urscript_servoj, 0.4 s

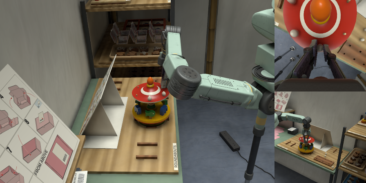R joints -4 109 77 110 76 99 62, 514 -355 193, 17 2 -99, 16 -99 0, 16. Torso joints 608. Base. Camera 933 808 916, -20 -83 -53, -96 27 -6
servoj([-0.0616, 1.9062, 1.3451, 1.9282, 1.3309, 1.7342, 1.0752])
rq_move(221)
set_torso([0.608])
set_base([0.000, 0.000, 0.0000])

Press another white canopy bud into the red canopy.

rq_move(187)
set_base([0.000, 0.000, 0.0001])
